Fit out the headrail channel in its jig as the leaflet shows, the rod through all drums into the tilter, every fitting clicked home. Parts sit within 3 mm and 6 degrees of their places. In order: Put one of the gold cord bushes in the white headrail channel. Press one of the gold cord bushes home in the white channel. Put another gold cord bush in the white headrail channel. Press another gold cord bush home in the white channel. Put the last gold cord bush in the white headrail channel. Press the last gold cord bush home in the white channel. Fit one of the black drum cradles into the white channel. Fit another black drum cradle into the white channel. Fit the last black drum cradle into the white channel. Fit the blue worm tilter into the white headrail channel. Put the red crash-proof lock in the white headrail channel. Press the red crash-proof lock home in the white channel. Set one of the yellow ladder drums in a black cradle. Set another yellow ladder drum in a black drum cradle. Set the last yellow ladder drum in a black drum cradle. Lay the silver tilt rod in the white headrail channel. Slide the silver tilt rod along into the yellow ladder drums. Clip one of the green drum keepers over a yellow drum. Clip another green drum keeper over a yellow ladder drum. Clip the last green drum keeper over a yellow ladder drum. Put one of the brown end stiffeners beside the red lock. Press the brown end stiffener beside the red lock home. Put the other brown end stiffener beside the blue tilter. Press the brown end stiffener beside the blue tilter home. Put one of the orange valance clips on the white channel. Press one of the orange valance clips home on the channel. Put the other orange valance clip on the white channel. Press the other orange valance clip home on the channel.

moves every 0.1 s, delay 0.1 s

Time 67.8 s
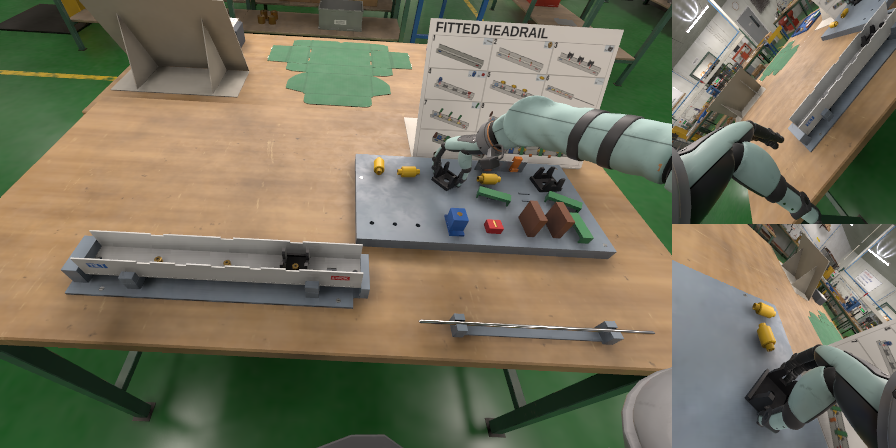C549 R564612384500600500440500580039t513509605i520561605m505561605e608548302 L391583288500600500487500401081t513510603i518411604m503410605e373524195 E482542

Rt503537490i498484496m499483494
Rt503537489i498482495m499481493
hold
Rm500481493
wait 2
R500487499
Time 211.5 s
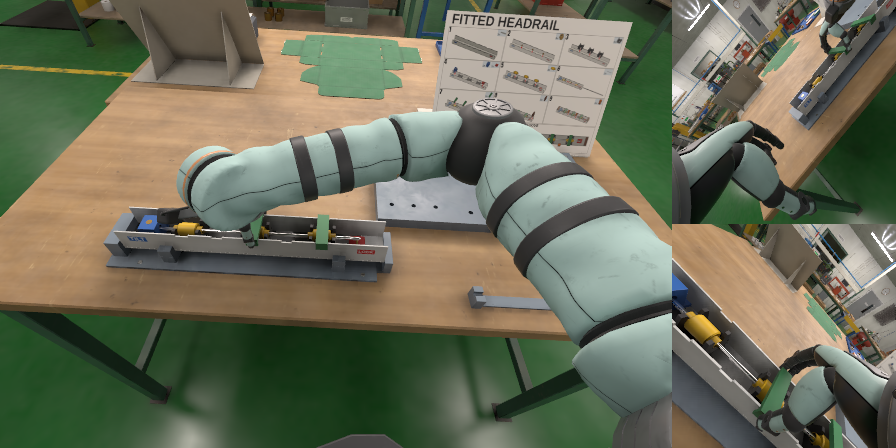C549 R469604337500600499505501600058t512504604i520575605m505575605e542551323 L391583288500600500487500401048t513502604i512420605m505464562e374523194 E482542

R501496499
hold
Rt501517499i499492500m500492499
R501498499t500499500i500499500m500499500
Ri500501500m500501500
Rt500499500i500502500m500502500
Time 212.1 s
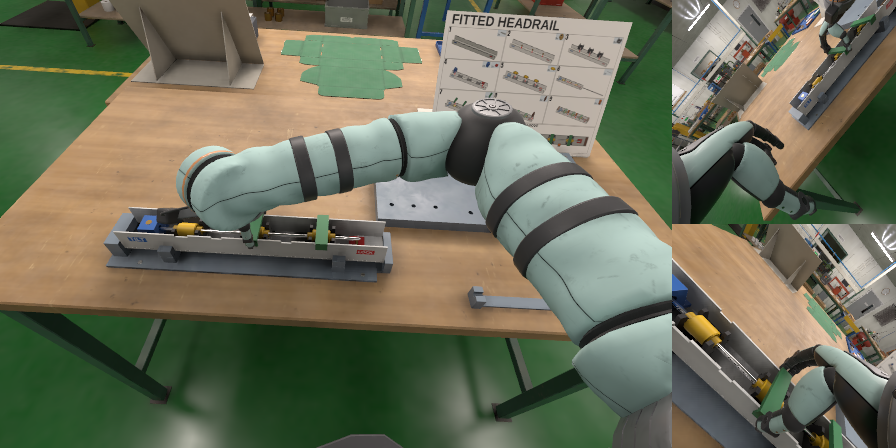C549 R469604337500600500504500600061t512502604i520576605m505576605e542551323 L391583288500600500487500401048t513502604i512420605m505464562e374523194 E482542

Rt500499500i500502500m500502500
Rt500498500i500503500m500503500
R505492500t500493500i500506500m500506500
R510479502t501495500i500505500m500505500
R524476507500498500500m500504500
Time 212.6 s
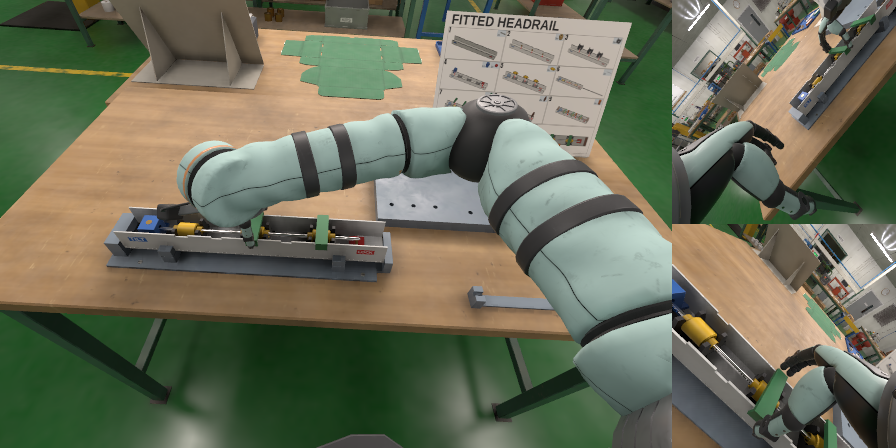C549 R471600337500600500504500600074t512496604i520582605m506582605e544548324 L391583288500600500487500401048t513502604i512420605m505464562e374523195 E482542

R544482514500493500500m500501500
R559491519499489500500
R565496521499486500500m500499500
R566498522500483500500
R565499522500481500500
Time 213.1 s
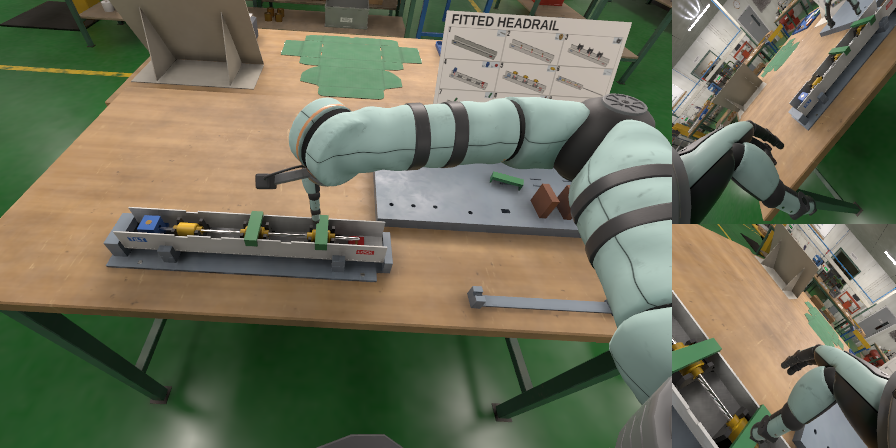C549 R501595348499600499482500598074t513496604i520583605m506583605e581548320 L391583288500600500487500401048t513502604i512420605m505464562e373523195 E482542

R565499521500480499500
R565499521500480499500
R565499521500479500500
R564499522500478500500
R564499522500478500500
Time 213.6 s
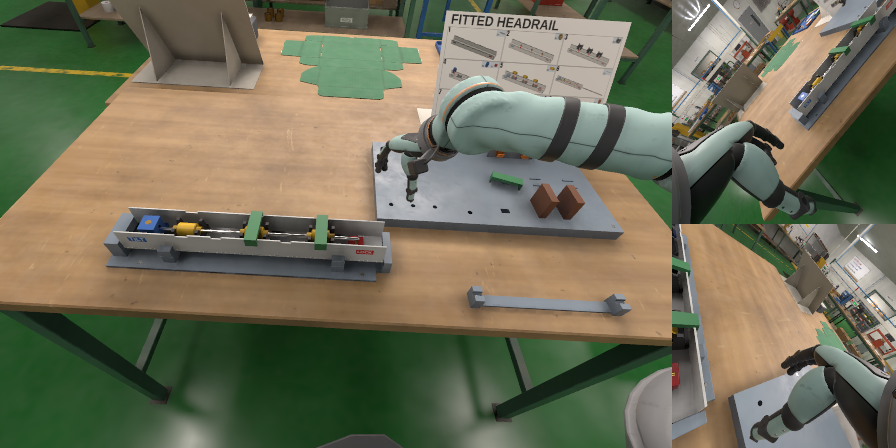C549 R537595360500600499445501583074t513496604i520583605m506583605e611544299 L391583288500600500487500401048t513502604i512420605m505464562e373524195 E482542

R565498522501478500500
R565498522501479500500
R564498522500480500500
R563499521500481499500
R563500521501482499500
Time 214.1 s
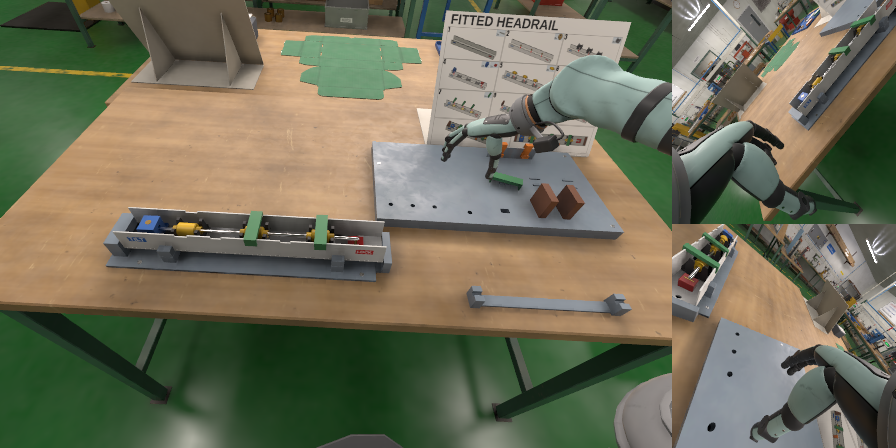C549 R573595373500600499417500556074t513496604i520583605m506583605e615544293 L391583288500600500487500401048t513502604i512420605m505464562e373524195 E482542

R558504519501484499500
R550510517500487499500
R536517512500491499500e474523525
R518523505e481522518
R507519501e488516510
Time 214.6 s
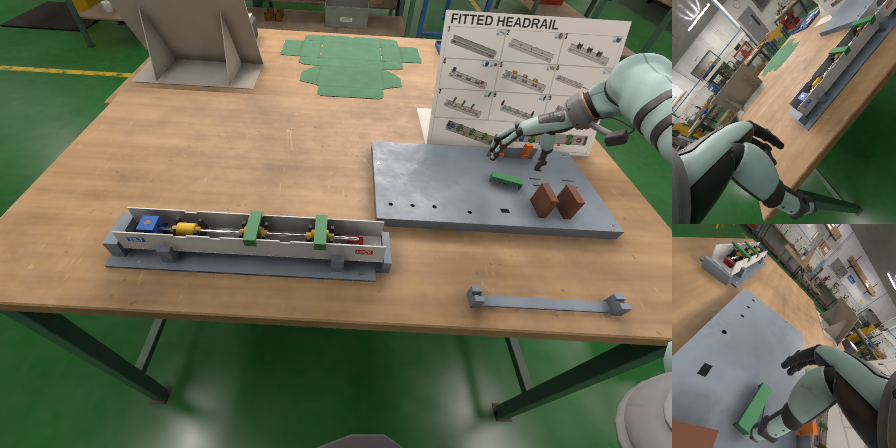C549 R597601381498600501408498539074t513496604i520583605m506583605e607554303 L391583288500600500487500401048t513502604i512420605m505464562e373523195 E482542

R501508499
hold
hold
hold
hold
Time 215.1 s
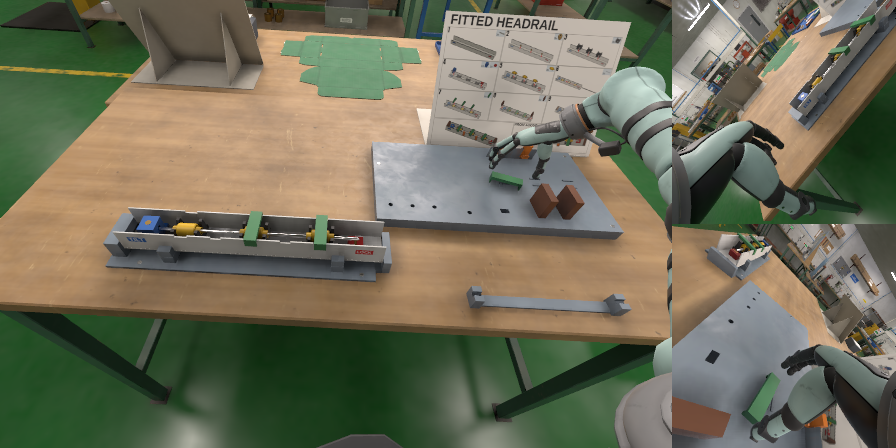C549 R598605382500600500408500538074t513496604i520583605m506583605e605558305 L391583288500600500487500401048t513502604i512420605m505464562e373524195 E482542

hold
R498498498
R498498498
hold
hold
R499505499
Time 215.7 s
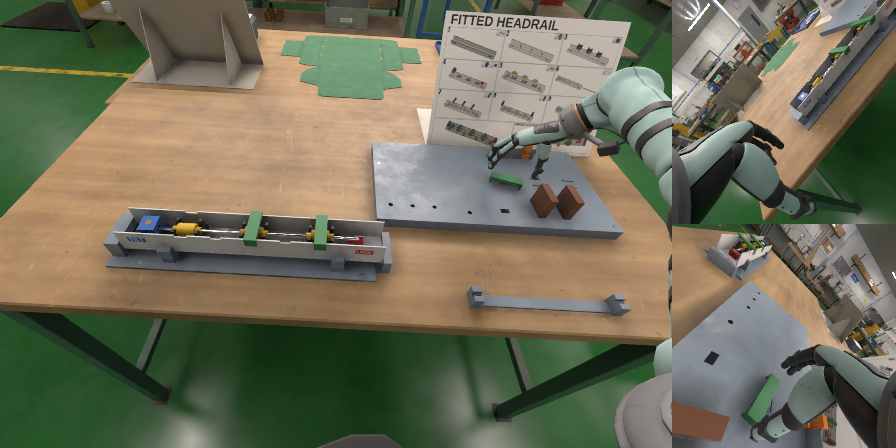C549 R597605382500600500408500538074t513496604i520583605m506583605e605558304 L391583288500600500487500401048t513502604i512420605m505464562e373524195 E482542

R499512499
R499512499500499500500
R499509499
R500506498
R500503498
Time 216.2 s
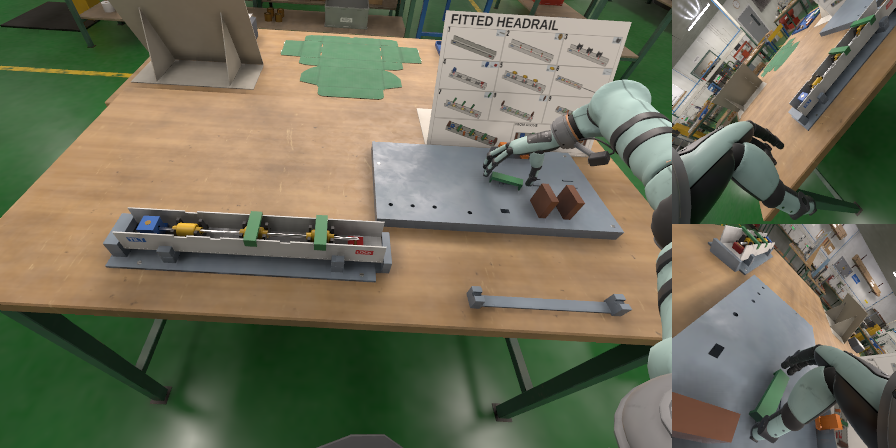C549 R597611382500600500407500538074t513496604i520583605m506583605e603561305 L391583288500600500487500401048t513502604i512420605m505464562e373524195 E482542

R499501499
hold
hold
R500498498t500504500i500497500m500497500
Rt500506500i500495500m500495500
Rt500506500i500495500m500495500
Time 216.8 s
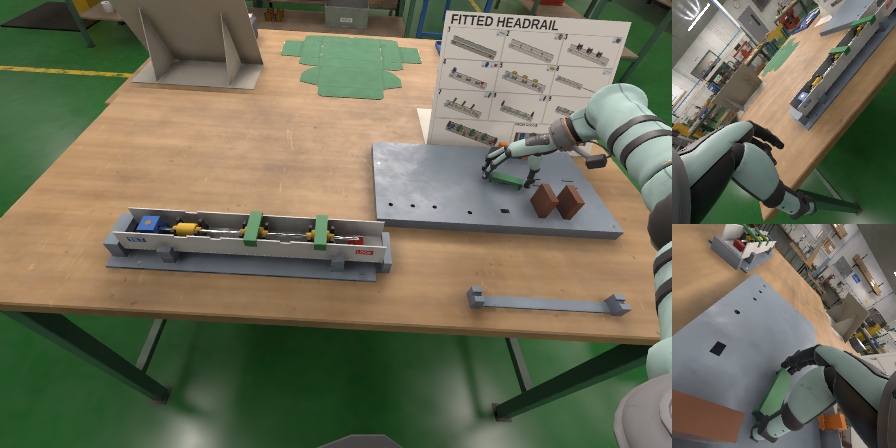C549 R597612382500600500407500538070t513498604i520581605m506581605e603561305 L391583288500600500487500401048t513502604i512420605m505464562e373524195 E482542

Rt500506500i500495500m500495500
Rt500506500i500495500m500495500
Rt500501500i500495500m500499500
Rt500512500m500495499
Rt501524499i499490501m500490499
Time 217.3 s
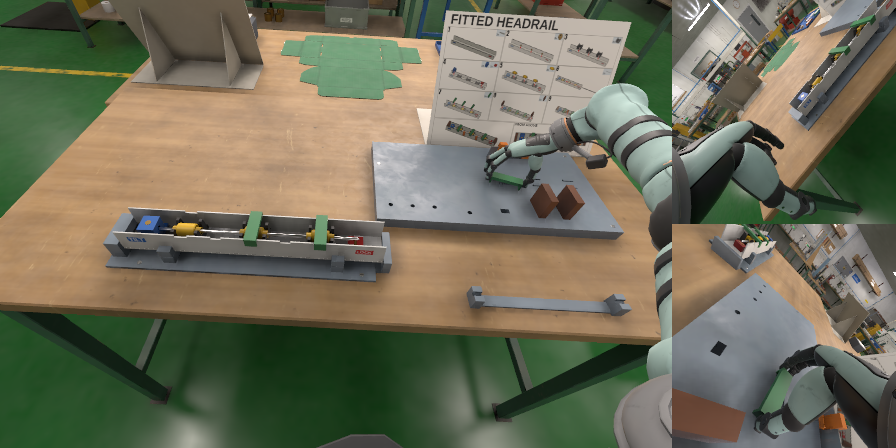C549 R597612382500600500407500538061t513502604i520576605m505576605e603561305 L391583288500600500487500401048t513502604i512420605m505464562e373524195 E482542

Rt502534495i499485500m500485498
Rt502532495
Ri499483499m499484498
R500499499
hold
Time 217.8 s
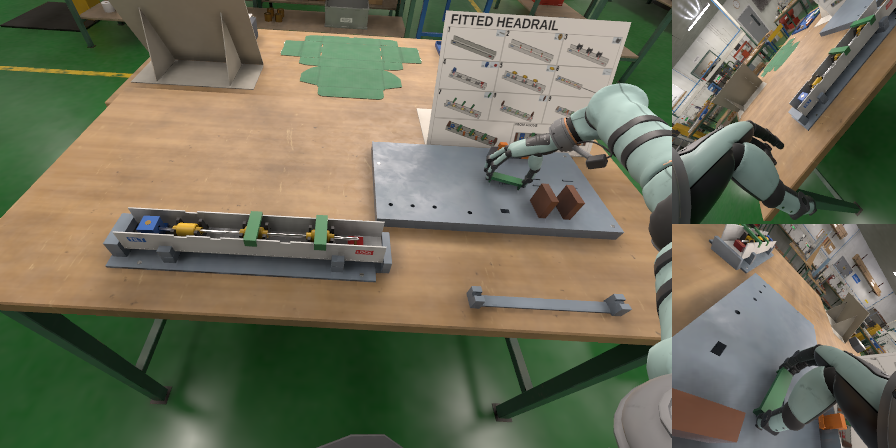C549 R597612382500600500407500538058t513505605i520576606m505576605e603562306 L391583288500600500487500401048t513502604i512420605m505464562e373524195 E482542

hold
R500487499
R498473498
R488463495500501500500
R476460492500502500500
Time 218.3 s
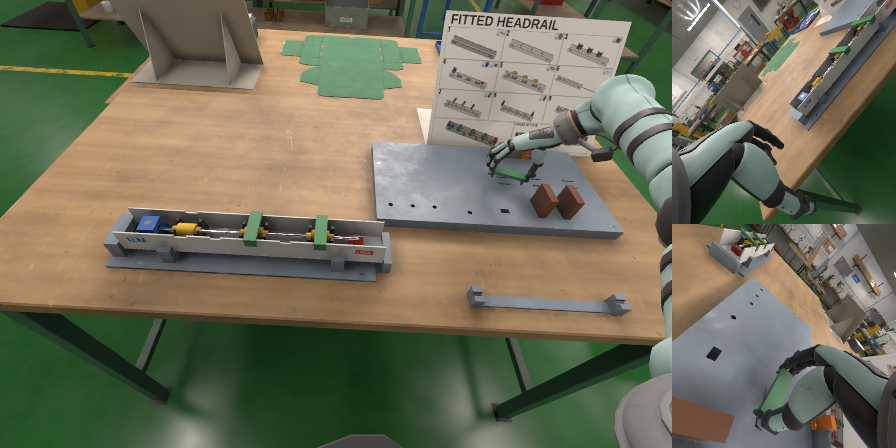C549 R596605381500600500407500538058t513505605i520575605m505576605e606557303 L391583288500600500487500401048t513502604i512420605m505464562e373524195 E482542

R459471487500506500500
R444485483500509501500e518485481
R438493481500511501500
R437498481500513501500
R436499482500514502500
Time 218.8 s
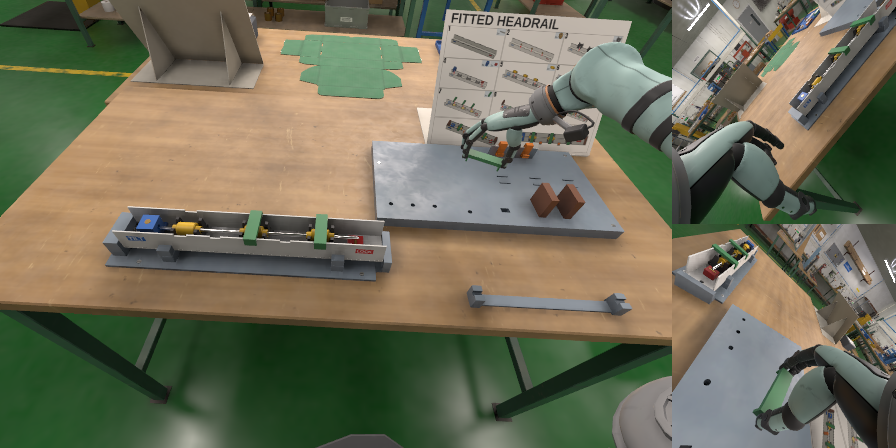C549 R569594374502600500415502552058t513505605i520575605m505576605e614548295 L391583288500600500487500401048t513502604i512420605m505464562e373523195 E482542

R436498481500514502500
R437498481500515501500
R437499481500516501500
R437498481500516501500
R437498482500517501500
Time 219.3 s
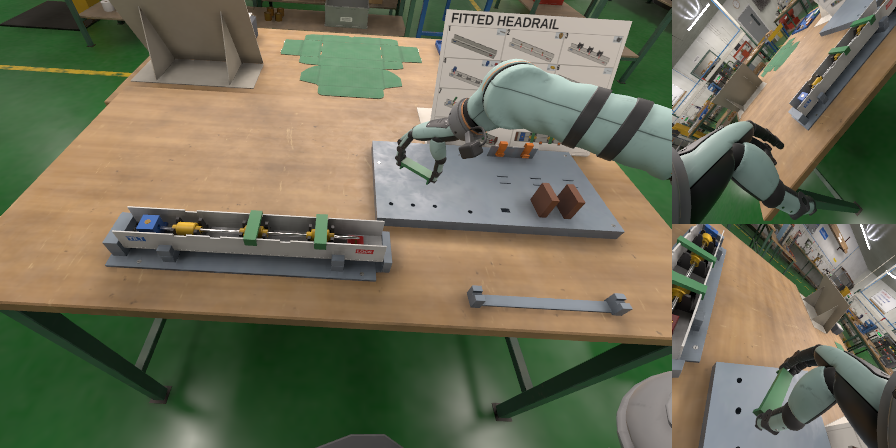C549 R534595364501600499433501574058t513505605i520575605m505576605e606549304 L391583288500600500487500401048t513502604i512420605m505464562e373523195 E482542

R437498482501518501500
R438498482501517501500
R438498482500517501500
R438498481500517501500
R438498481500516500500
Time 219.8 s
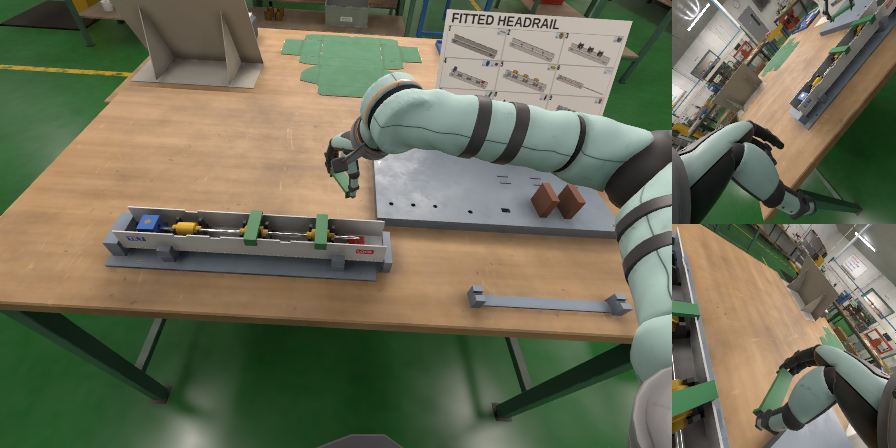C549 R499594354501600500461501592058t513505605i520575605m505576605e578553320 L391583288500600500488500401048t513502604i512420605m505464562e373523195 E482542

R438499482500516500500
R439499482501516501500
R439498481501514501500
R440498482500513501500
R443499483500512501500
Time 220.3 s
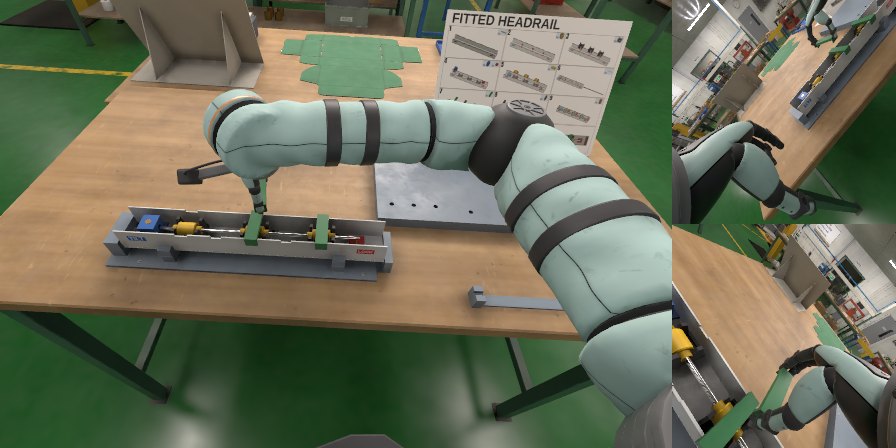C549 R464594345501600500489500599058t513505605i520575605m505576605e538550323 L391583288500600500488500401048t513502604i512420605m505464562e374523194 E482542

R450502484500510501500
R459505487500507501500
R472510491500504501500
R485513495
R496509498
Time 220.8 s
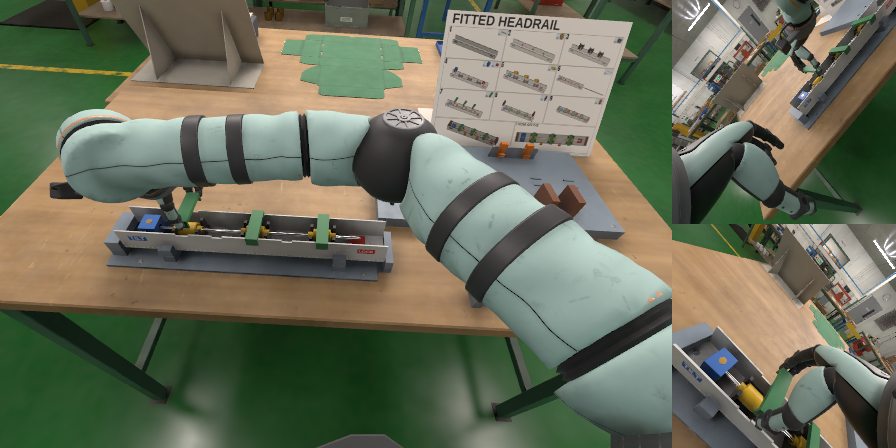C549 R441598338501600500503500600058t513505605i520575605m505575605e515551313 L392583288500600500488500401048t513502604i512420605m505464562e374523195 E482542

hold
R502499500
hold
hold
R502499499
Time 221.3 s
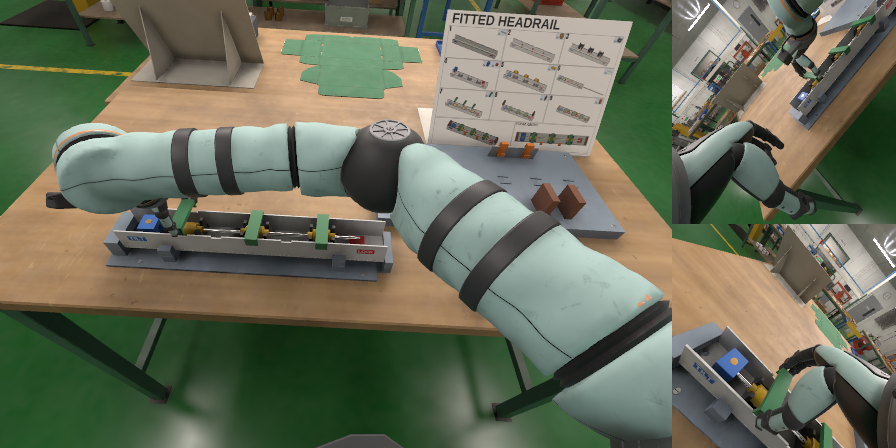C549 R440600338500600500503500600058t513505605i520575605m505575605e515552313 L392583288500600500487500401048t513502604i512420605m505464562e374523195 E482542

R502500499500500501500
R502501499
R502503499
R502505499
R501505499
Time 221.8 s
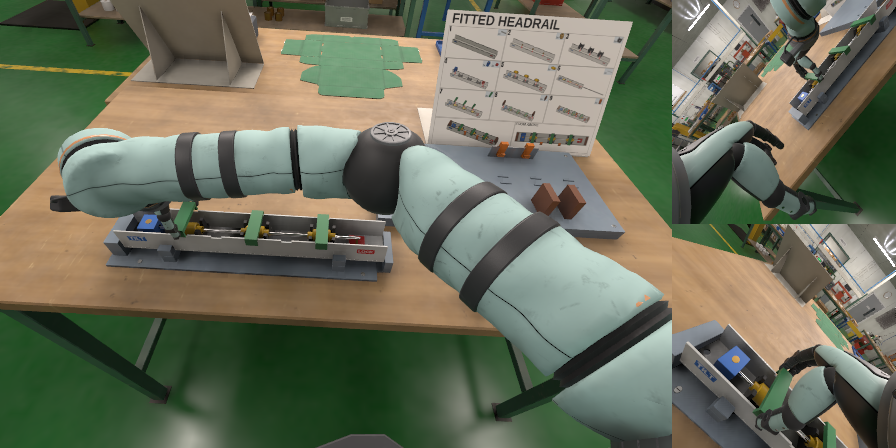C549 R440602338500600500503500600058t513505605i520575605m505575605e515553313 L392583288500600500487500401048t513502604i512420605m505464562e374523195 E482542

R501504499
R502503499
R502504499
R501507500
R501508500
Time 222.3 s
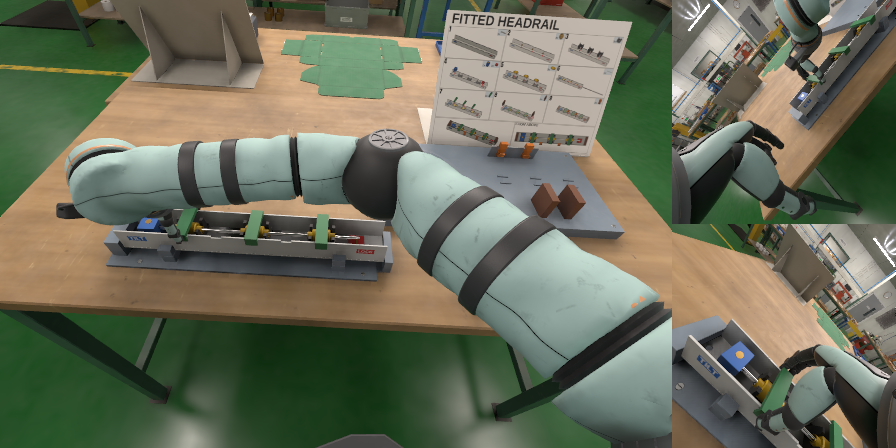C549 R440604338500600500503500600058t512504605i520575605m505575605e515555313 L392583288500600500487500401048t513502604i512420605m505464562e374523195 E482542

R501509500
R500509500
hold
R501504499
R501500499
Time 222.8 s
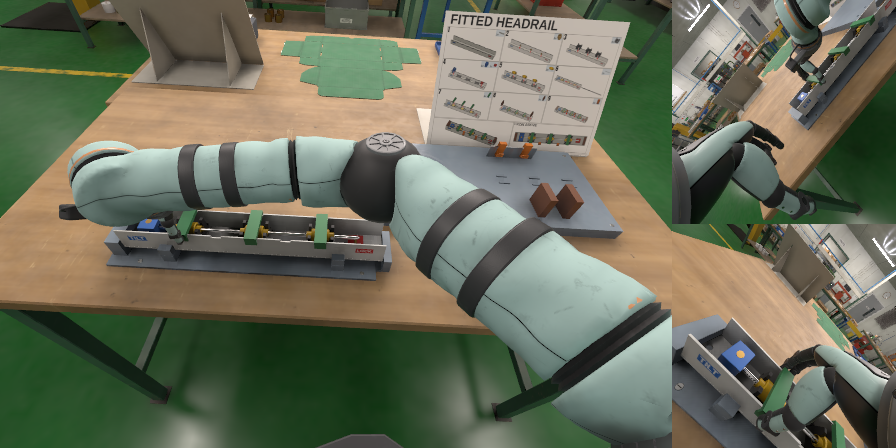C549 R440605339500600500503500600058t512504605i520575605m505575605e514555314 L391583288500600500487500401048t513502604i512420605m505464562e373524196 E482542

R501497499
R502494499
hold
R501495499
hold
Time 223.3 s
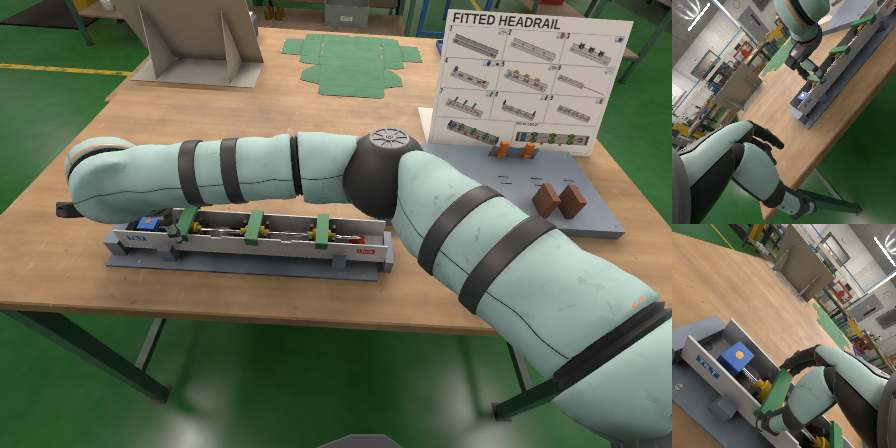C549 R440604337500600500503500600058t512504605i520575605m505575605e515554313 L392583288500600500487500401048t513502604i512420605m505464562e374523194 E482542

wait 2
R501497499t501522498i499490500m500490499
R501498499t500505500i500498500m500498500
Rt500499500i500501500m500501500
Rt500499500i500501500m500501500
Rt500499500i500502500m500502500
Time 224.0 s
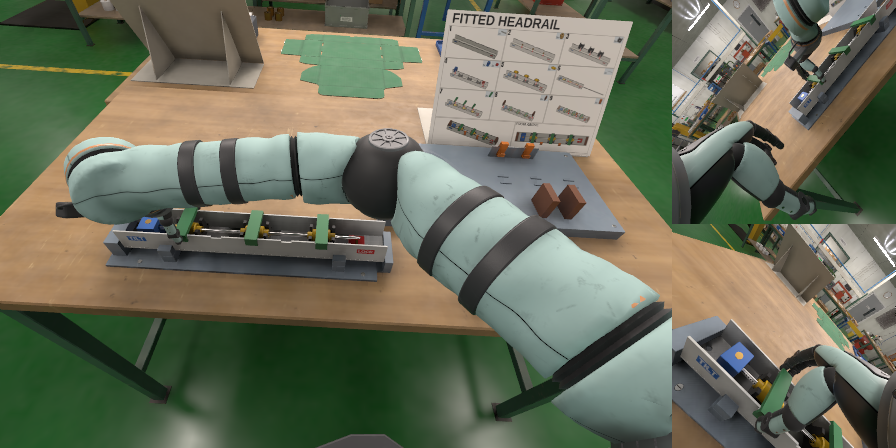C549 R440604338500600500503500600062t512502604i520576605m505577605e515554313 L392583288500600500487500401048t513502604i512420605m505464562e374523194 E482542

R502495499t500498500i500502500m500502500
R502481499t501493500i500506500m500506500
R502470499t501495500i500504500m500504500
R501478498t501498500
hold
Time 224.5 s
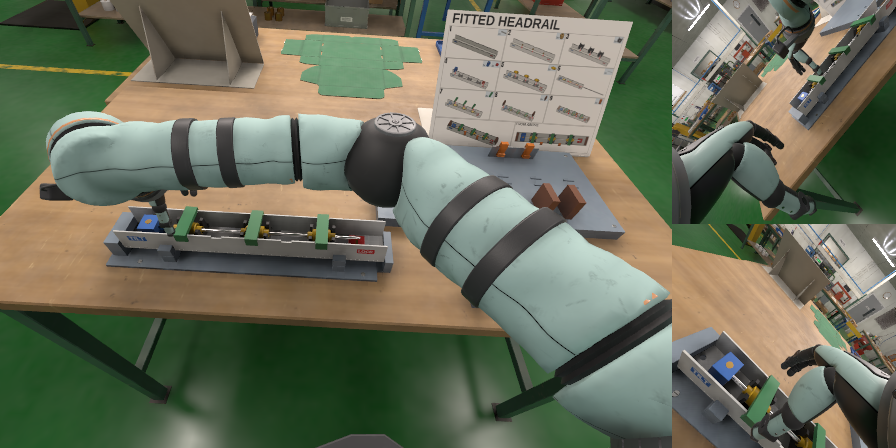C549 R440595338500600500503500600073t512496604i520582605m505582605e515550314 L392583288500600500487500401048t513502604i512420605m505464562e374523195 E482542

hold
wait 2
R502498499
R504498499
hold
hold
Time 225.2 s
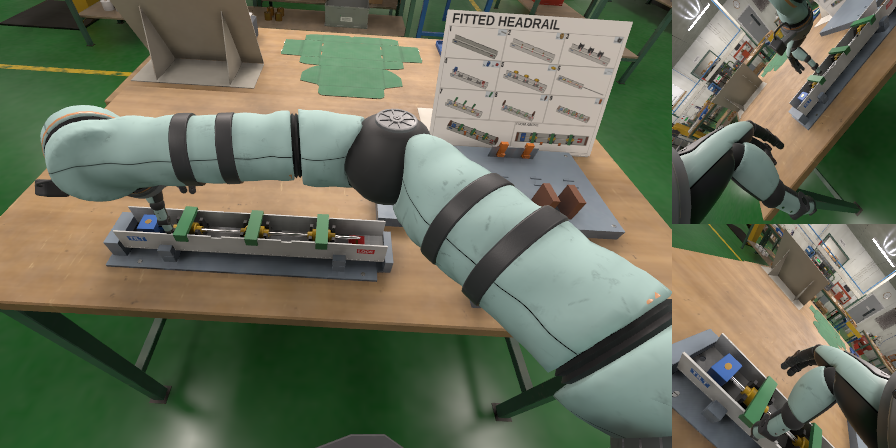C549 R441595337500600500503500600072t513497604i520582605m505582605e516549314 L392583288500600500487500401048t513502604i512420605m505464562e374523195 E482542

R502498500
hold
hold
B499496500
B498487500
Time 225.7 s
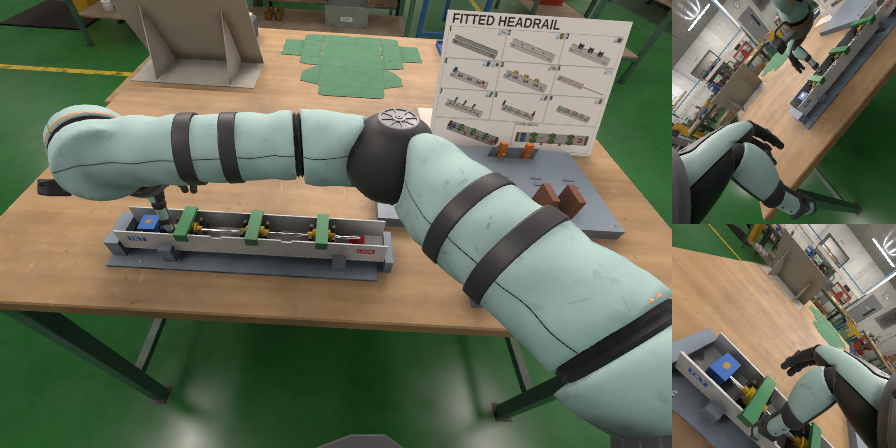C549 R441595338500600500503500600072t513497604i520582605m505582605e516549314 L392583288500600500487500401048t513502604i512420605m505464562e374523195 E482542

B496476500
B494465500
B492455500
B490448500
B489443500
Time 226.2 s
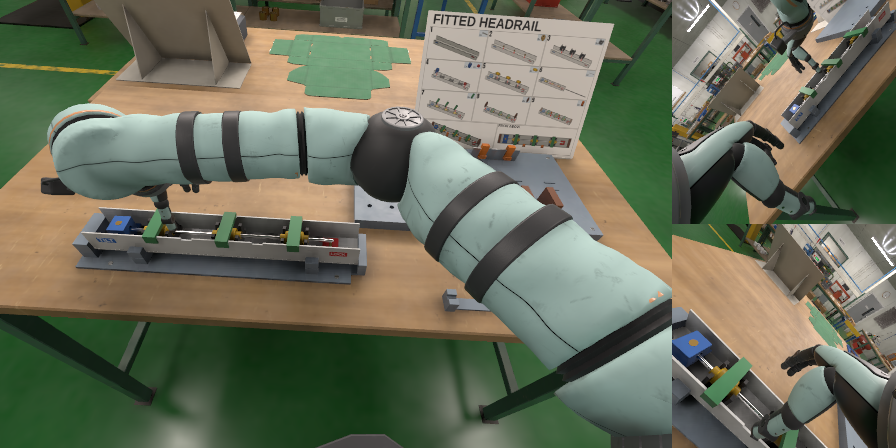C549 R442595338500600500503500600072t513497604i520582605m505582605e521549315 L393583288500600500487500401048t513502604i512420605m505464562e378523195 E482542

B489439500
B489437500
B489437500
B489439500
B489443500
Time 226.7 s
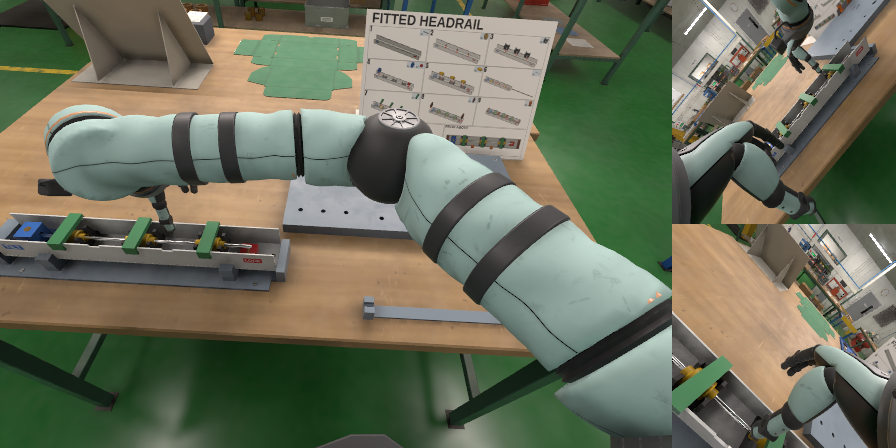C549 R441595338500600500503500600072t513497604i520582605m505582605e519549314 L392583288500600500487500401048t513502604i512420605m505464562e377523195 E482542

B491450500
B492458500
B494466500
B496476500
B498488500
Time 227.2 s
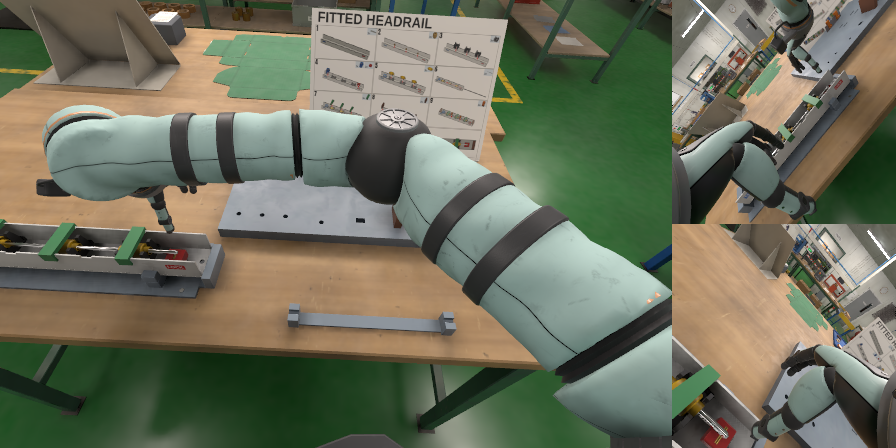C549 R440595338499600500503500600072t513497604i520582605m505582605e514549314 L391583288500600500488500401048t513502604i512420605m505464562e373523195 E482542

hold
hold
hold
hold
hold
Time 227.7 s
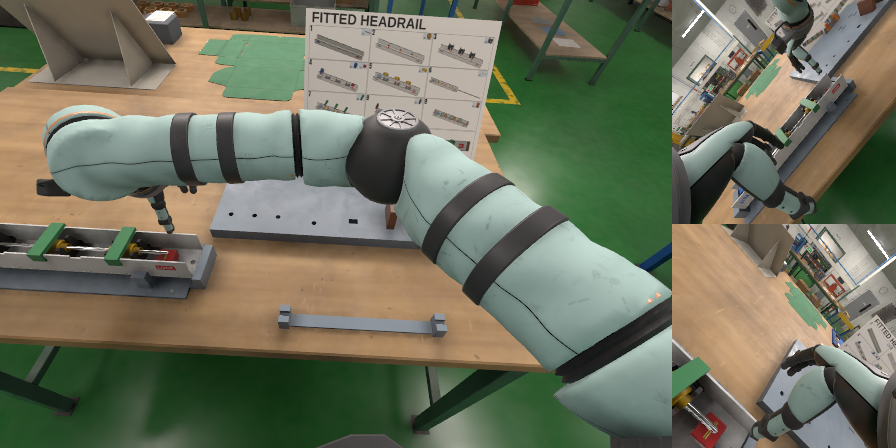C549 R441595338500600500503500600072t513497604i520582605m505582605e517549314 L392583288500600500488500401048t513502604i512420605m505464562e375523195 E482542

hold
hold
hold
R514498501500496500500t500503500i500497500m501498500
R531498503500491500500t500508500i500492500m501492500
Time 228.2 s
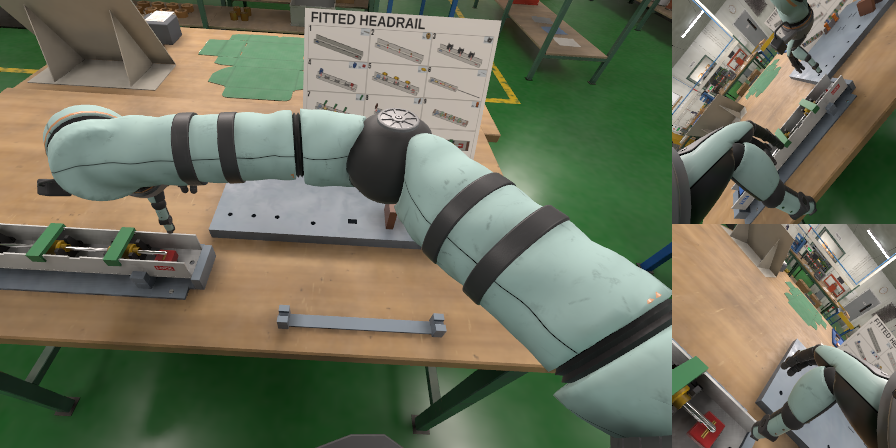C549 R441595338500600500503500600072t513497604i520582605m505582605e516549314 L392583288500600500487500401048t513502604i512420605m505464562e374523195 E482542

R545499505500485500500t500512500i500488500m500488500
R554499507500480500500t500511500i500488500m500488500
R560499508499475500500t500511500i500488500m500488500
R562499508499472499500t500511500i500488500m500488500
R562499507500470499500t500510500i500495500m500494500
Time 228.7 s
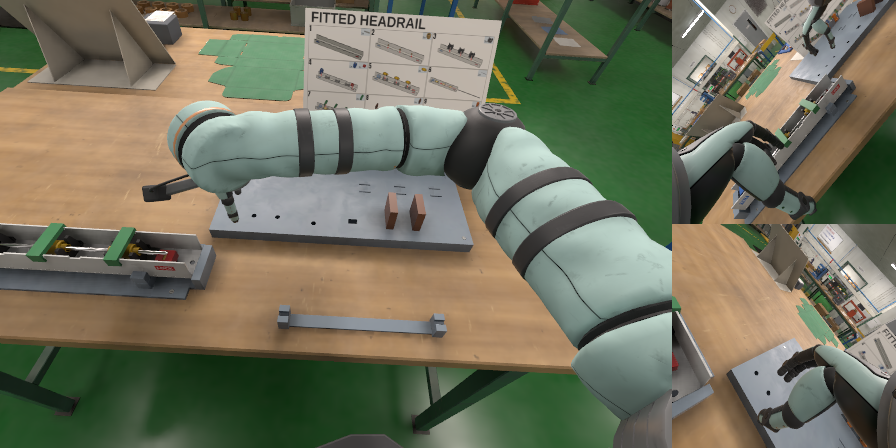C549 R468595341499600500466500594040t513512605i520564605m506565606e556554324 L392583288500600500487500401048t513502604i512420605m505464562e374523194 E482542

R561499507500468499500t500503500i500495500m500495500
R561498508499468500500t500503500
R561498508499468500500t500502499m500497499
R561499508500468500500t501512498i500494499m500494498
R561499508500469500500t500502500i500499500m500498500
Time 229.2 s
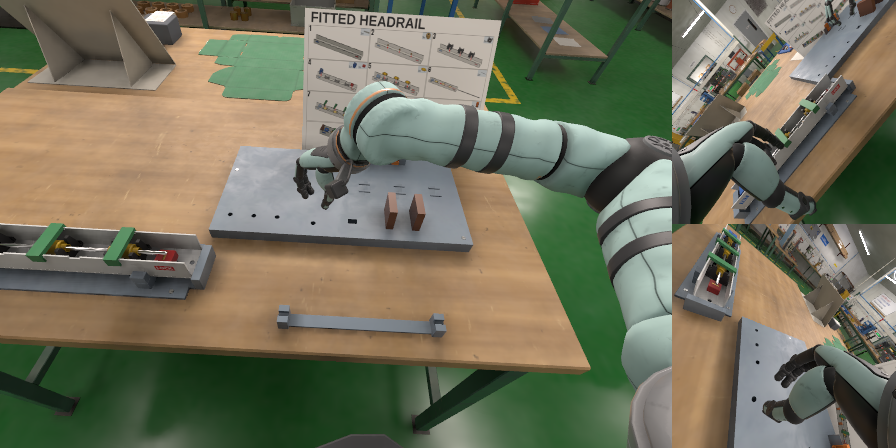C549 R501595346500600500419500558025t513520604i520557605m506558605e595555312 L391583288500600500487500401048t513502604i512420605m505464562e373523194 E482542

R562499508500471500500i500501500m500501501
R561499508500473500500
R555499508499477500500
R547500506499482499500t500499500
R536503504500489499500
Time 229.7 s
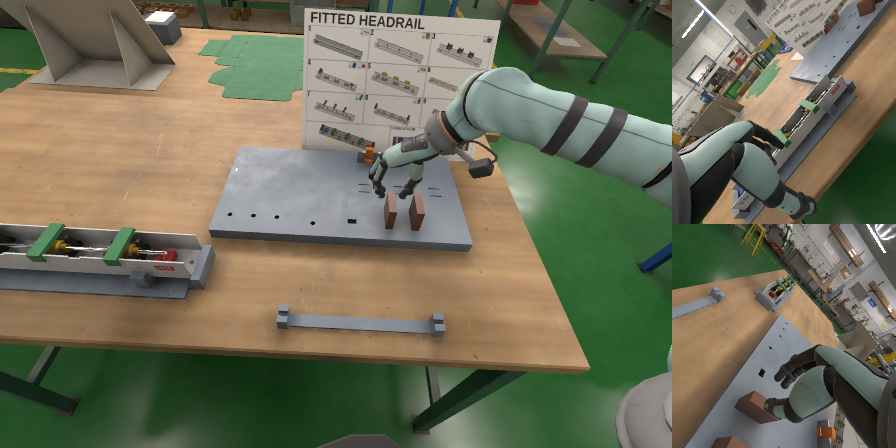C549 R533595351500600500401500512023t513522604i520557605m506557606e610552300 L391583288500600500487500401048t513502604i512420605m505464562e373523195 E482542

R526505503500494500500
R514502501500497500500
R505500499
hold
hold
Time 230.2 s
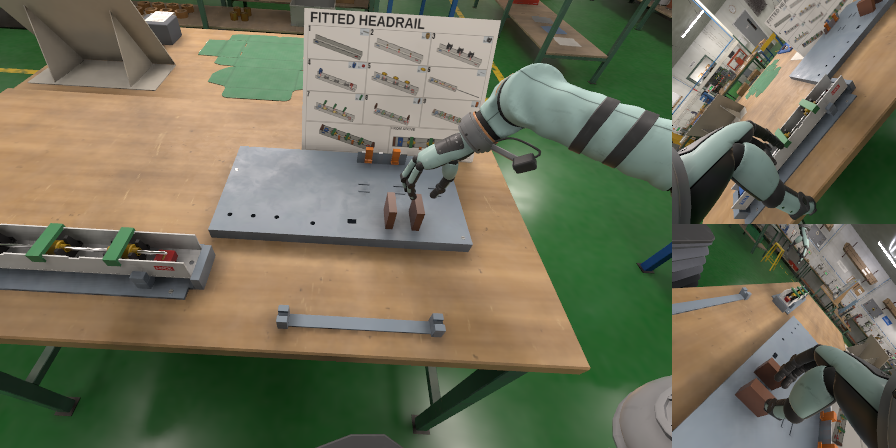C549 R542597352500600500400500504023t513521604i520557605m506557606e612552298 L391583288500600500487500401048t513502604i512420605m505464562e373523195 E482542

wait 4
R499498499
hold
R500499499
hold
R501502499
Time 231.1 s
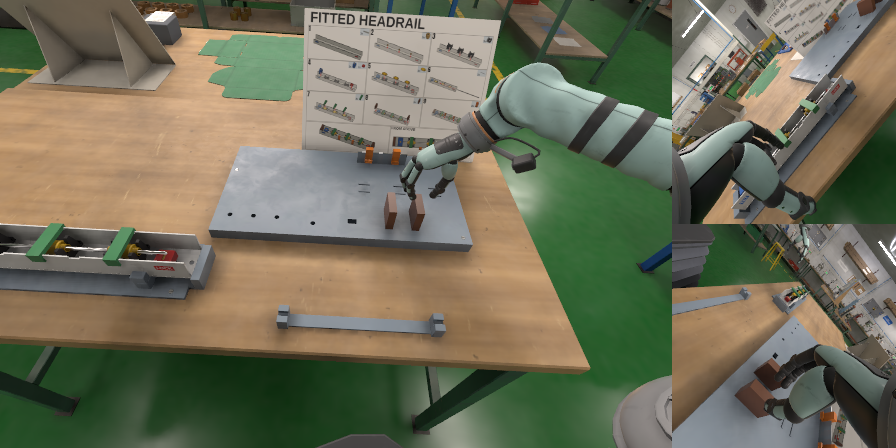C549 R542597352500600500400500504023t513521604i520557605m506557606e612552298 L391583288500600500487500401048t513502604i512420605m505464562e373523195 E482542

R500509499
R500512499
R500511499
R500508499
R500505499
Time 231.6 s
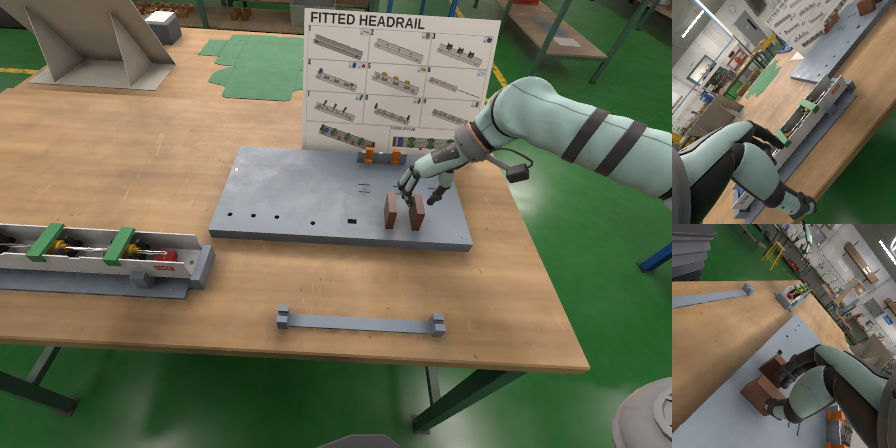C549 R542602352500600500400500504023t513521604i520557605m506557606e612555298 L391583288500600500487500401048t513502604i512420605m505464562e373523195 E482542

R501502499
R501500499
hold
Rt500503500i500497500m500496500
Rt500505500i500495500m500494500
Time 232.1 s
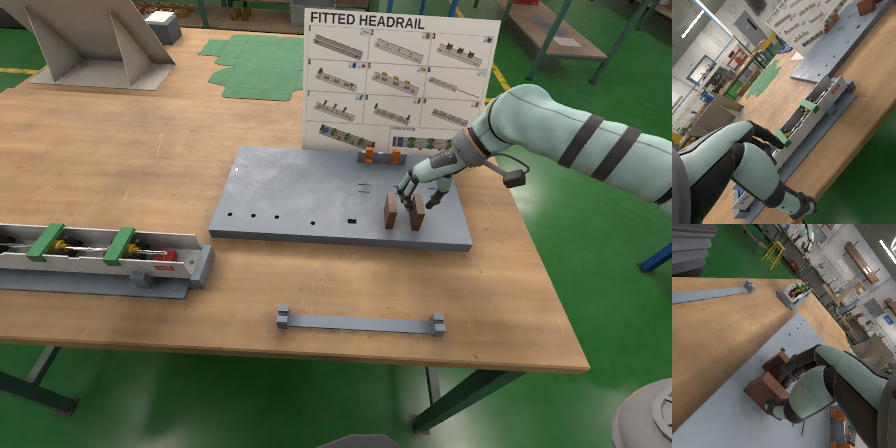C549 R542604352500600500400500504022t513522604i520557605m506557606e612556298 L391583288500600500487500401048t513502604i512420605m505464562e373523195 E482542

R500499499t500505500i500495500m500494500
Rt500504500i500495500m500494500
Rt500504500i500495500m500494500
Rt500501500i500495500m500499499
Ri500499500m500498499
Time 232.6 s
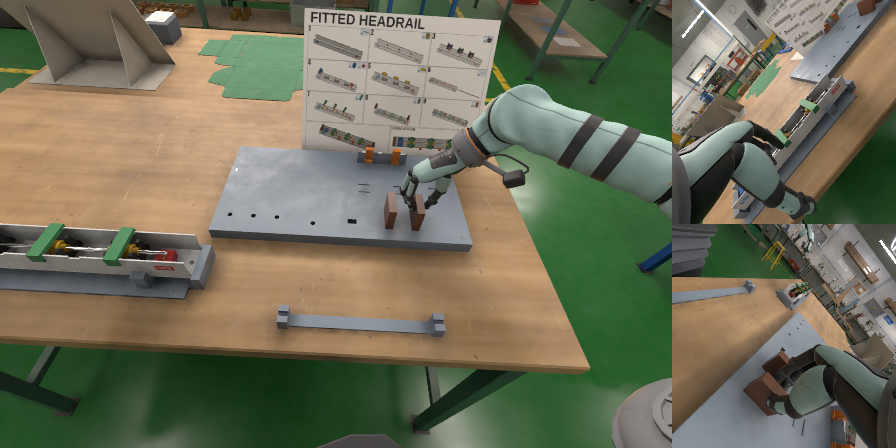C549 R542604352500600500400500504011t513526605i520550606m506550606e612556298 L391583288500600500487500401048t513502604i512420605m505464562e373523195 E482542

Rt500508498i500498499m500496498
Rt501514496i499495498m499493498
Rt502517494i499493497m499492496
hold
Ri499492497m499491496
